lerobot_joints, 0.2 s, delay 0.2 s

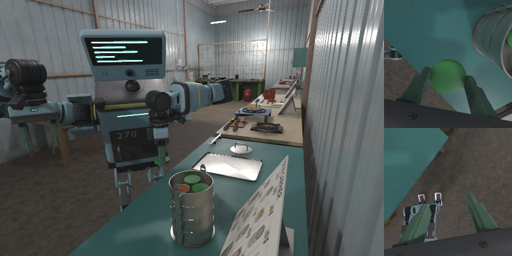R joints 145 54 -93 102 110 -105 42, 468 -300 324, 4 1 -100, 13 -99 0, 57. L joints 134 21 -96 98 -72 89 -21, 470 52 218, -1 0 -100, 99 -12 -1, 55. Torso joints 413. Base. Camera 1176 -74 534, -91 32 -28, 34 94 -3
{"right_j1.pos": 145.4, "right_j2.pos": 54.4, "right_j3.pos": -92.7, "right_j4.pos": 101.5, "right_j5.pos": 110.1, "right_j6.pos": -105.4, "right_j7.pos": 42.0, "right_grip.pos": 52, "left_j1.pos": 134.3, "left_j2.pos": 21.0, "left_j3.pos": -95.7, "left_j4.pos": 97.6, "left_j5.pos": -72.4, "left_j6.pos": 88.7, "left_j7.pos": -21.1, "left_grip.pos": 50, "t1.pos": 413.2, "forward.pos": 0.0, "left.pos": 0.0, "turn_left.pos": 0.0}

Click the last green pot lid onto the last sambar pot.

{"right_j1.pos": 145.5, "right_j2.pos": 54.4, "right_j3.pos": -92.7, "right_j4.pos": 101.5, "right_j5.pos": 110.2, "right_j6.pos": -105.4, "right_j7.pos": 42.0, "right_grip.pos": 52, "left_j1.pos": 134.0, "left_j2.pos": 17.7, "left_j3.pos": -98.2, "left_j4.pos": 76.6, "left_j5.pos": -72.6, "left_j6.pos": 91.5, "left_j7.pos": -30.1, "left_grip.pos": 36, "t1.pos": 412.8, "forward.pos": -0.1, "left.pos": 0.2, "turn_left.pos": 0.0}
